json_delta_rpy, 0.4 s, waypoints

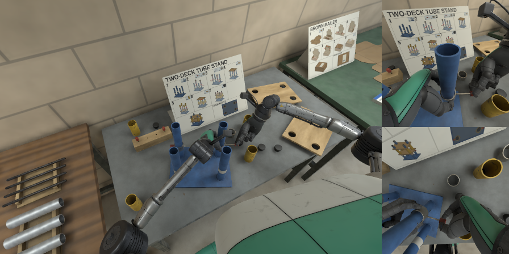R 470 -237 92, -40 80 -44, 44 -25 -86, 3, tips 15 33 124, 16 57 126, 7 45 62, -10 43 56, -22 42 51. L 499 -162 98, -12 -53 -84, -99 15 5, 36, tips 15 -20 124, 23 -71 125, 7 -71 125, -10 -43 56, -22 -42 51. Base. Camera 161 112 770, 56 -24 -79, -44 -90 -4

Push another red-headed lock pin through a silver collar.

{"right": {"position": {"x": 9.8, "y": 21.3, "z": 0.3}, "rotation": {"roll": -0.6, "pitch": -0.3, "yaw": -0.1}, "grip": 0.00, "thumb": {"thumb_x": 2.1, "thumb_y": 11.1, "thumb_z": -3.7}, "index": {"index_x": 1.3, "index_y": -11.4, "index_z": -3.7}, "middle": {"middle_x": -0.1, "middle_y": 0.0, "middle_z": 0.8}, "ring": {"ring_x": -0.1, "ring_y": 0.2, "ring_z": -0.1}, "little": {"little_x": 0.4, "little_y": 0.0, "little_z": -0.1}}, "left": {"position": {"x": -0.2, "y": 0.4, "z": 1.0}, "rotation": {"roll": 0.4, "pitch": 0.2, "yaw": 0.0}, "grip": 0.23, "thumb": {"thumb_x": 2.0, "thumb_y": -15.1, "thumb_z": -3.1}, "index": {"index_x": -1.0, "index_y": 8.7, "index_z": -1.6}, "middle": {"middle_x": -0.4, "middle_y": 5.9, "middle_z": -2.0}, "ring": {"ring_x": -0.1, "ring_y": -0.2, "ring_z": -0.2}, "little": {"little_x": 0.4, "little_y": -0.1, "little_z": 0.1}}, "base": {"forward": 0.0, "left": -0.1, "turn_left": 0.0}}
